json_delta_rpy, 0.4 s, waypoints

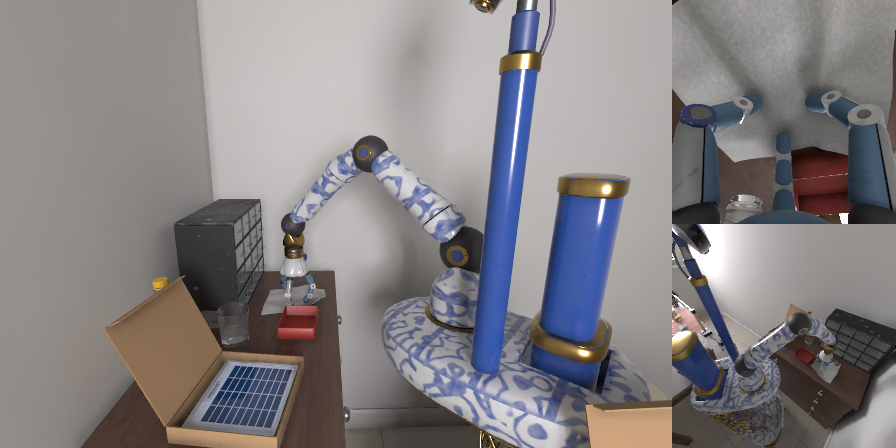R 548 117 15, 0 1 -100, -100 1 0, 49, tips 0 -33 147, 28 16 146, -28 16 147. Camera -245 762 512, 67 -71 -23, -73 -69 0

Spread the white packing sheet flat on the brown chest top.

{"arm": {"position": {"x": 0.1, "y": 0.0, "z": 34.5}, "rotation": {"roll": 0.0, "pitch": 0.2, "yaw": -0.1}, "grip": 0.36, "thumb": {"thumb_x": 0.0, "thumb_y": 0.1, "thumb_z": 0.3}, "index": {"index_x": 0.1, "index_y": 0.5, "index_z": 0.2}, "middle": {"middle_x": -0.2, "middle_y": 0.3, "middle_z": 0.2}}}
